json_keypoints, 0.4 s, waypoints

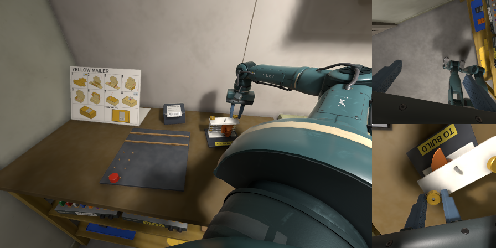R 301 -652 117, 0 0 -100, 88 47 0, 27. L 402 421 359, 0 0 -100, 0 -100 0, 110. Base. Head -48 37. Camera 87 -65 500, 53 -59 -60, -74 -67 0
{"right": {"points": [300.6, -651.4, 236.6, 279.9, -662.6, 116.6, 321.3, -640.6, 116.6]}, "left": {"points": [402.3, 420.6, 478.6, 402.3, 355.6, 358.6, 402.3, 485.6, 358.6]}, "base": [0.0, 0.0, 0.000], "head": [-0.838, 0.645]}

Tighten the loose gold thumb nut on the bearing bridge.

{"right": {"points": [300.3, -651.4, 235.7, 285.0, -658.4, 115.7, 315.4, -645.1, 115.7]}, "left": {"points": [402.4, 420.5, 478.6, 402.4, 355.5, 358.6, 402.4, 485.5, 358.6]}}
